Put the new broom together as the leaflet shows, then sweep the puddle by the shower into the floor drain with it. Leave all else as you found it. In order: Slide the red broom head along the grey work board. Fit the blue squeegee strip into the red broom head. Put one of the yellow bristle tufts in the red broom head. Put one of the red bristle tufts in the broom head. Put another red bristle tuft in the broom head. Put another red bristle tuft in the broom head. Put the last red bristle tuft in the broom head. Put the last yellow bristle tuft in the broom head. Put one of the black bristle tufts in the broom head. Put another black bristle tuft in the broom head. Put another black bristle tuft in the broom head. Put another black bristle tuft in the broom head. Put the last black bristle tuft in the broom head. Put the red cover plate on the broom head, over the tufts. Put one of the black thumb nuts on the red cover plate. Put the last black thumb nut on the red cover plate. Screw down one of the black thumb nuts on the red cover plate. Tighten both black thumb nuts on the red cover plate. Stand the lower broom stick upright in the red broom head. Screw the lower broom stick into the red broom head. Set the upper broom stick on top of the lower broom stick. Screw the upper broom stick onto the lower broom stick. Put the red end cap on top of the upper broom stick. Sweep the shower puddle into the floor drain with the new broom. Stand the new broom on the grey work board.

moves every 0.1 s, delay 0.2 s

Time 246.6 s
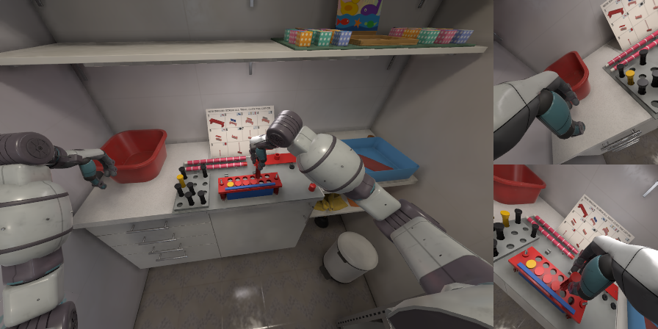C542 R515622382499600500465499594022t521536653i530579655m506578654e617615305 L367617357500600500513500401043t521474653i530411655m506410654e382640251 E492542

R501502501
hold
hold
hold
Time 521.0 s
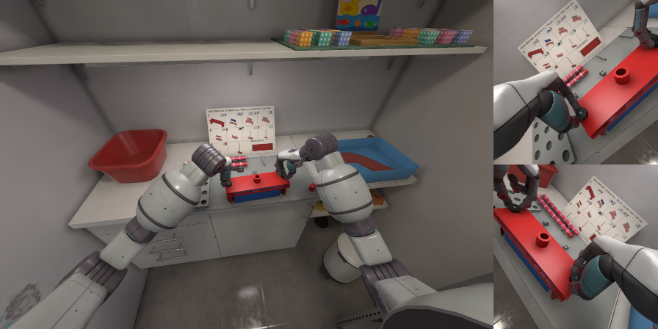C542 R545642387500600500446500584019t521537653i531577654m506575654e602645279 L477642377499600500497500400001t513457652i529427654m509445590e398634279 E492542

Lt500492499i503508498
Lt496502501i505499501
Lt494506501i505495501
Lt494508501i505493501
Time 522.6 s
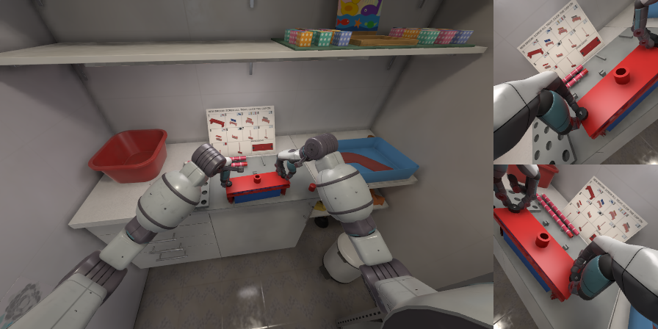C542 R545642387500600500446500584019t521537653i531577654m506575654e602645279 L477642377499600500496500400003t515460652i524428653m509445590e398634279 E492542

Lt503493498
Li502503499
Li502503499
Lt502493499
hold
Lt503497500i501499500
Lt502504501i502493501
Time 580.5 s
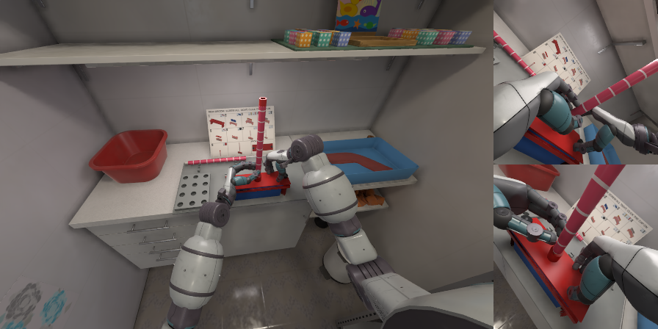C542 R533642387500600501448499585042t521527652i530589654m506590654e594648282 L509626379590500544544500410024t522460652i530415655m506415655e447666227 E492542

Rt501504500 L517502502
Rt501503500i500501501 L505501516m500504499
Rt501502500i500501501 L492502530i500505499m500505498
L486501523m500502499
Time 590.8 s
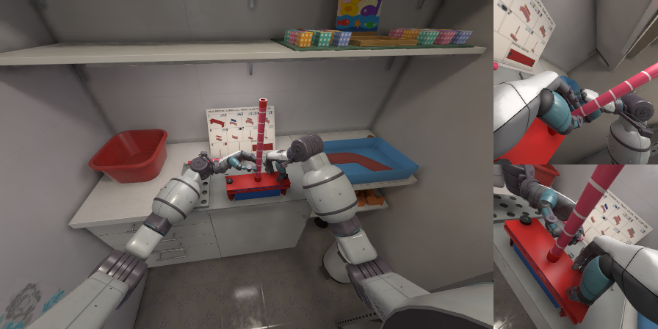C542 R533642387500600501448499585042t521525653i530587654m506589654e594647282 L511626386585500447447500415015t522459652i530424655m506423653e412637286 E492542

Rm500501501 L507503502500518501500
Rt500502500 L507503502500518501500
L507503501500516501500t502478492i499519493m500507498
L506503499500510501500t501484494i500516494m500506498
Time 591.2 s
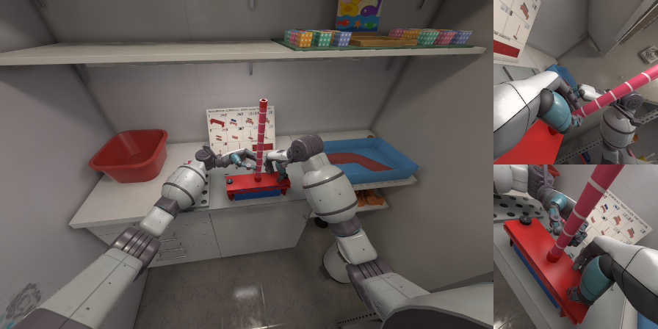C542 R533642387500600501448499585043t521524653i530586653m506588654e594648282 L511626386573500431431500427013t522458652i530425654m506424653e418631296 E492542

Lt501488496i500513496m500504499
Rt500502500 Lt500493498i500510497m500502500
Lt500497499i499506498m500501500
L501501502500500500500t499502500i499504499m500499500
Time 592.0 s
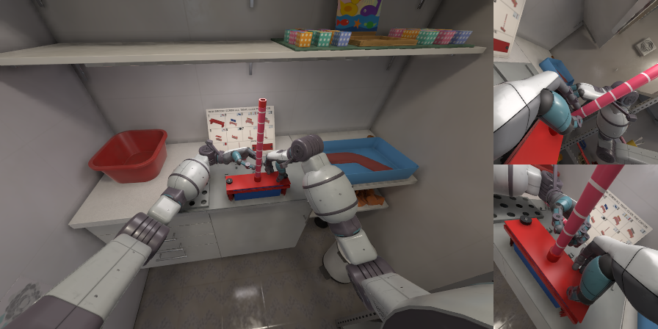C542 R533642387500600501448499585042t521526653i530587654m506590654e594648281 L510626387565500424424500435015t521460652i530425655m506423654e424624304 E492542

hold
L501501501t501499500i500503499
Lt501498500i500504499m500501500
hold
L500501502
hold
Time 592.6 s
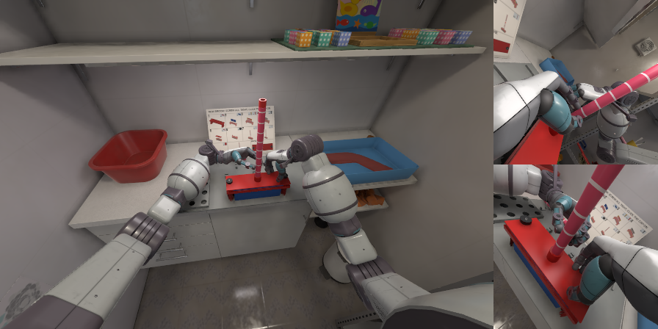C542 R533642387500600501448499585042t521526653i530587654m506590654e594648282 L510626388565500424424500435015t521459652i530425655m505423654e424624304 E492542

Li500505499m500502500
Lt500499500
hold
Lt501500500i500502499m500499500
Lt500505501i500496500m500495501
Lt500510501i500491500m500492500
Lt500510501i500490500m500492500
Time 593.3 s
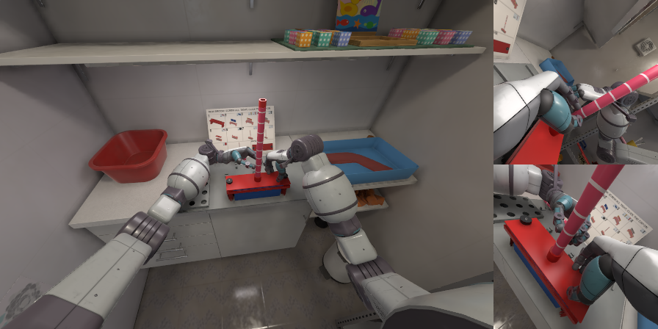C542 R533642387500600501448499585042t521526653i530587654m506590654e594648282 L510626388565500424424500435012t521458652i530426655m505425654e424624304 E492542

hold
hold
Lt500501500
hold
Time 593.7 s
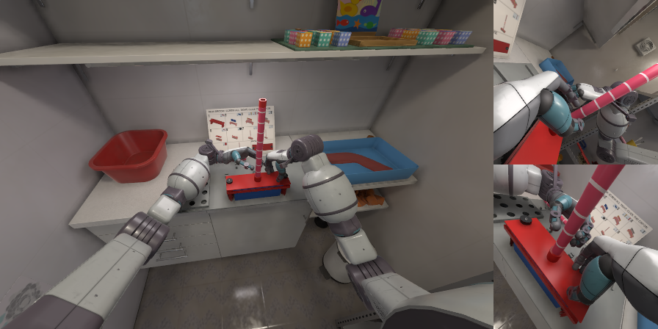C542 R533642387500600501448499585042t521526653i530588654m506590654e594648282 L510626388565500424424500435033t522469653i530415654m505415654e424624304 E492542

L502503499500498500500
L504504495500496500500
L503505493499491500500
L500503495499485500500
L498503497500481500500
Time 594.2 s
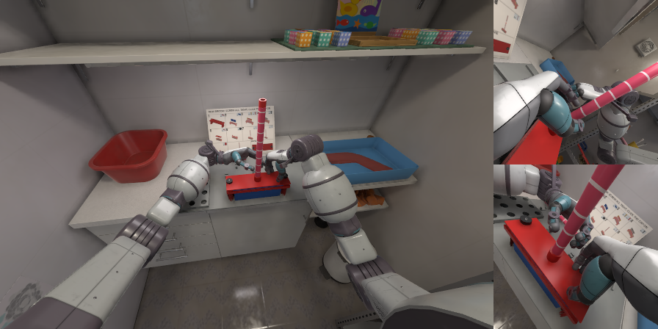C542 R533642387500600501448499585042t521526653i530588654m506590654e594648282 L511626387567501426426500433033t522469653i530415654m505415654e423626302 E492542

L498502498500480500500
L499501498500481500500
L499502497499481499500e481520463
L500502497499480499500
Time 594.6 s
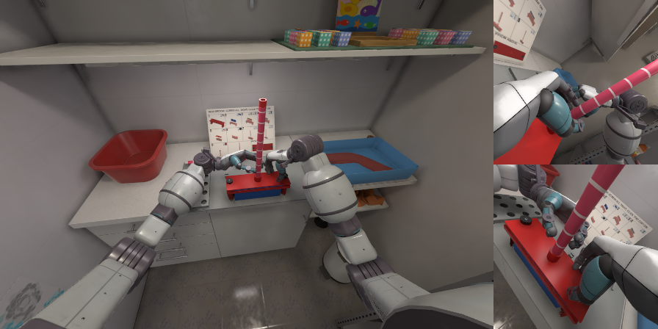C542 R533642387500600501448499585042t521526653i530588654m506590654e594648282 L511626385582501443443500418033t522469653i530415654m505415654e414636288 E492542

L500503497499480500500
L500502498500480500500
L501502498500480500500
L502503498500480499500
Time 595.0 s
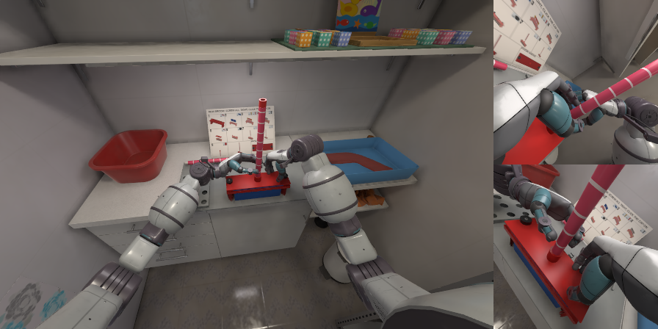C542 R533642387500600501448499585042t521526653i530588654m506590654e594648282 L511626384594501467467500406033t522469653i530415654m505415654e407643274 E492542

L502502497500481500500
L502503498499482500500
L501501498500485500500
L502501499500487499500
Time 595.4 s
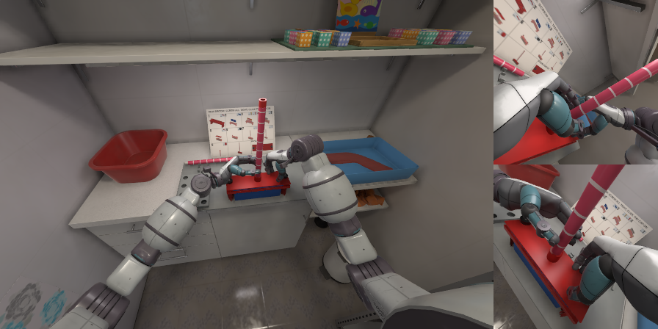C542 R533642387500600501448499585042t521526653i530588654m506590654e594648282 L512627384600501497497500400034t522469653i530415654m505415654e399646261 E492542

L503501499500489499500
L503502499500491499500
L501502501500493500500e527518481
hold
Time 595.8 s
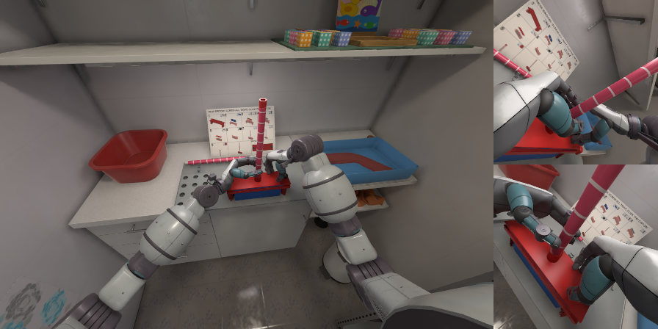C542 R533642387500600501448499585042t521526653i530588654m506590654e594648282 L512626383599500513513500401034t522469653i530415654m505415654e401649256 E492542

hold
hold
hold
Lt500498500i500501500m500502500
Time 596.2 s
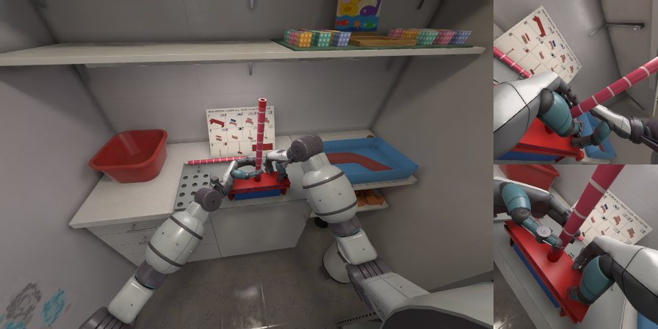C542 R533643387500600501448499585042t521526653i530588654m506590654e594648282 L512626383598500519519500402034t522469653i530415654m505415654e408654251 E492542

Lt500495500i500504500m500505500
Li500504500
Lt500496500i500504500m500505500
Lt500496500i500504500m501500500
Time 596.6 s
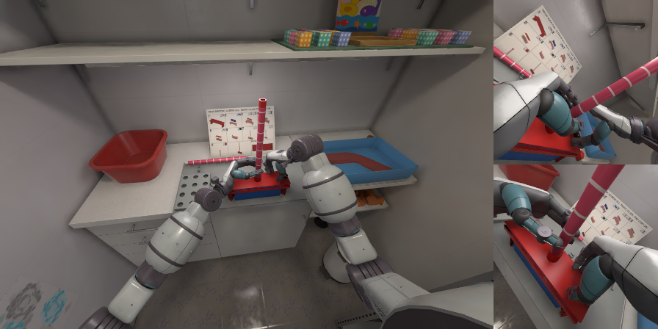C542 R533643387500600501448499585042t521526653i530588654m506590654e594648282 L512626383598500519519500402028t522466653i530417654m505418654e408654251 E492542

Lt500496500i500505500m500499500
Lt500496500i500499500
Lt499500500i500502500m500501500
Lt501487496i500511497m500506498
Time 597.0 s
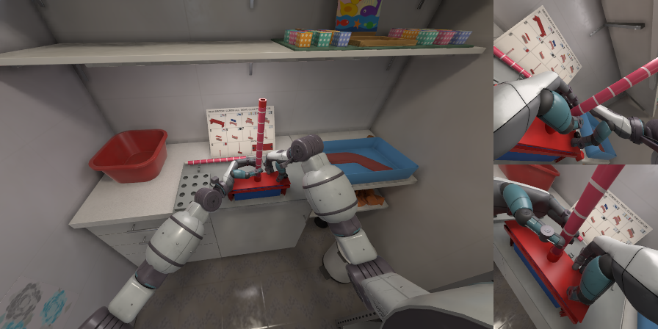C542 R533643387500600501448499585042t521526653i530588654m506590654e594648282 L512626383598500519519500402022t522461653i530419655m506418655e408654251 E492542

Lt502475491i499520494m501510497
Lt504468487i499523491m501512495
hold
Lt504468487i500523491m500512495
Lm500512496
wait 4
L500501502500501500500
L501501502500505500500
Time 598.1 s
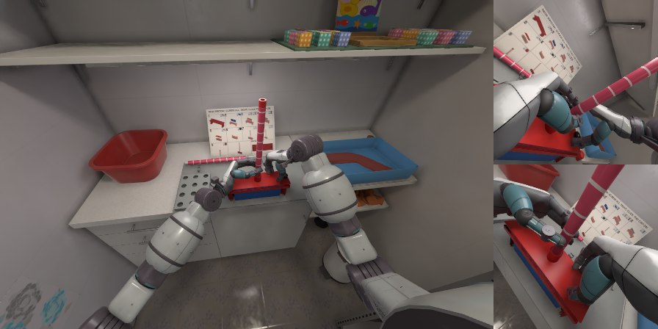C542 R533643387500600501448499585042t521526653i530588654m506590654e594648282 L512626383598500519519500402017t522459653i531422654m506421654e408654251 E492542

L501501503500509500500e459470529
L499502504499511500500e456464534
L499503504499512500500e470471528
L499503504499512501500e489485519
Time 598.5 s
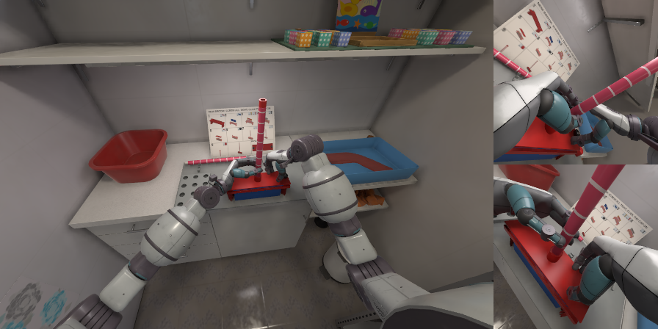C542 R533643387500600501448499585042t521526653i530587654m506589654e594648282 L513626384599500511511500401017t522459653i531422654m506421654e400648257 E492542

L499502503500513501500e505499509
L499502502500511500500i498521493m500509497
L499502502500509500500
L498501502500507500500
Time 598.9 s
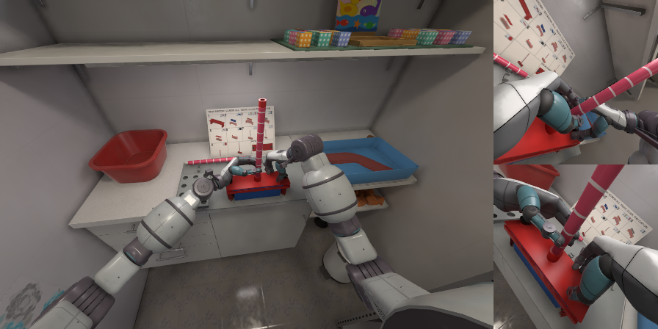C542 R533642387500600501448499585042t521526653i530588654m506590654e594648282 L512626384600500496496500400017t522460653i531423654m506422654e394641265 E492542

L497502503499507500500
L497502503499507500500
L497502503500508500500
L497502504500511500500
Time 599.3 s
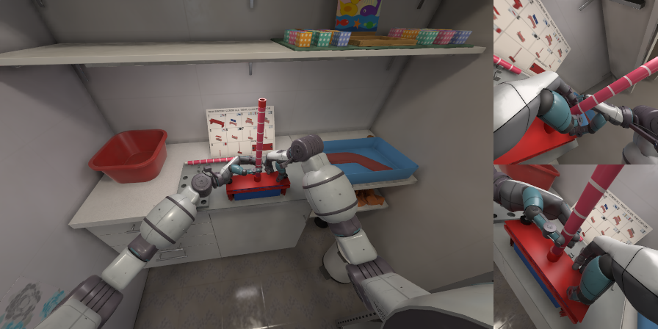C542 R533642387500600501447499585042t521526653i530588654m506590654e594648282 L513626384599500487487500401015t522458653i529423654m505422654e398643267 E492542

L496502505499514500500
L496502504499510501500
hold
L494502503500501500500
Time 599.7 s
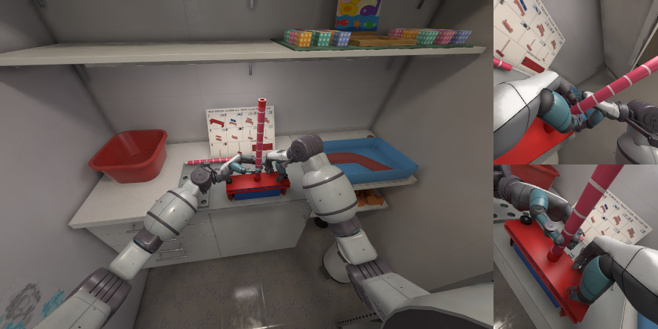C542 R533642387500600501447499585042t521526653i530588654m506590654e593648282 L513626383596500472472500404014t522457652i529423654m505422654e401642272 E492542

hold
hold
L494502504499501500500
L495502505499505500500t503471488i500521492m501510496
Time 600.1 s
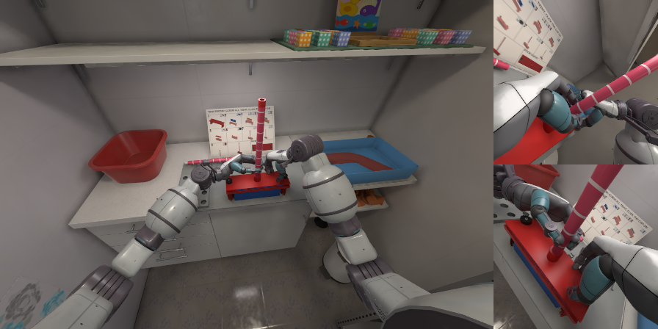C542 R533642387500600501447499585042t522526653i530588654m506590654e593648282 L513626383596500471471500404013t522457652i529423654m505422654e402642273 E492542

L495502505500510500500
L496502506500513501500
L496502506500514501500
L496502506500514500500
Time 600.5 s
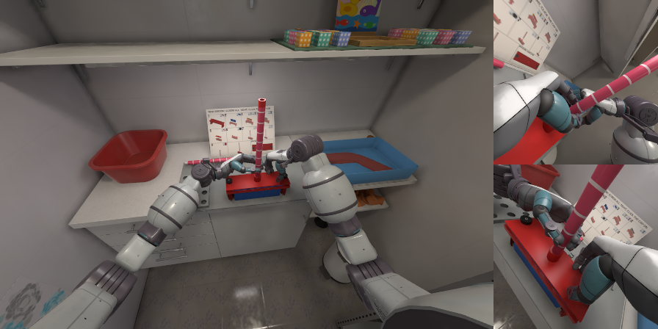C542 R533642387500600501447499585042t522527653i530588654m506590654e593648282 L513626383593500462462500407012t522456652i529424654m506423654e404641276 E492542

L496502506499514500500
L496502507499514500500
L496502507500513501500e511482527
L496502507500509500500e507486519
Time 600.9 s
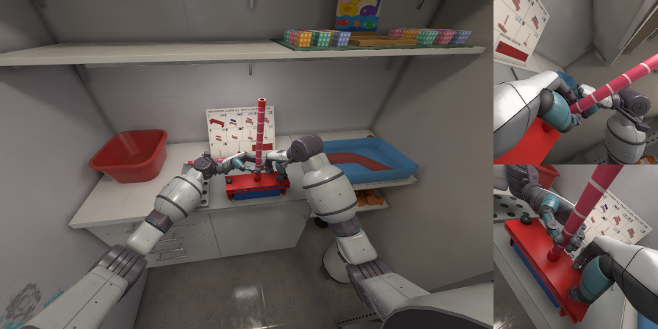C542 R533642387500600501447499585042t522527653i530589654m506590654e593648282 L514626383584500445445500416009t521454652i529425654m506424654e409636286 E492542

Le502492510
hold
L494502506500500501500
hold
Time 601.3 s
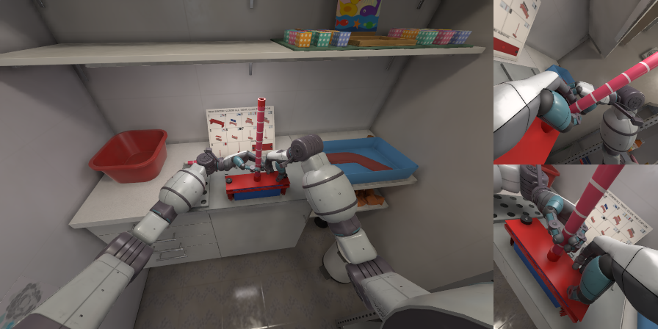C542 R533642387500600501448499585042t521528652i530589654m506590655e593647282 L514626383578500437437500422007t521453651i529426653m506425653e412632292 E492542

L500502503500500500500
hold
Lt503474489i500520492m500508497
L497502506499500500500
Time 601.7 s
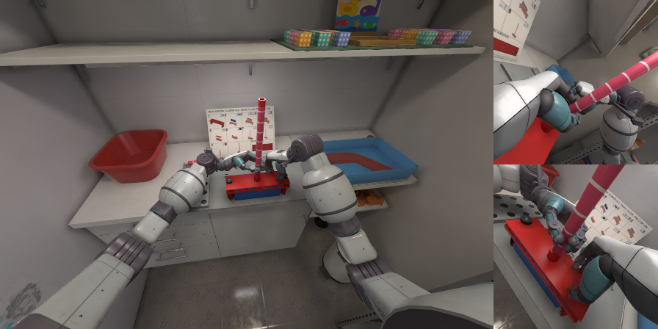C542 R533642387500600501448499585042t521527652i530589654m506590654e594648282 L515626382577500437437501423003t522451650i529428653m506428652e413632292 E492542

hold
Rt500502501i499500500m500499500 Lt502482493i501514495m500504498
Rt501505500i500497500m500497500 Lt501495499i500504499m500501500
Rt501507499i500496499m500497499 Lt501500500i500499500m500499500
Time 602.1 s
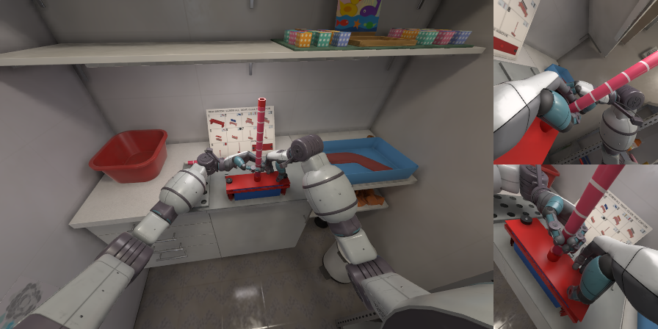C542 R533642387500600501448499585042t521527652i530589654m506590654e594648282 L515626382577500436436500423002t521451650i529428653m506429652e413632292 E492542

Rt501506500 Lt500500499m500499500
Rt500504500i500498500 Lt500499499i500500499m500499499
Rt500503500m500501500 Lt500499499i500500499m500499499
Rt500502500 Lt500501500i500497500m500497500
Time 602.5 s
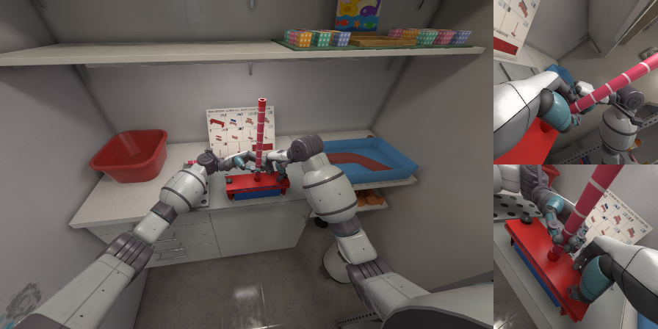C542 R533643387500600500448500585038t522529653i530587654m506587654e594647282 L514626382577500437437500423008t521455651i529426653m505426653e413632293 E492542

Rt500501500i500501501 Lt501508501i500491501m500491501
Rt500501500i500502501m500501501 Lt501515501i500486501m501487501
Rt500501500 Lt501516501
Rt500501500 Lt500508501i501496501m500496501
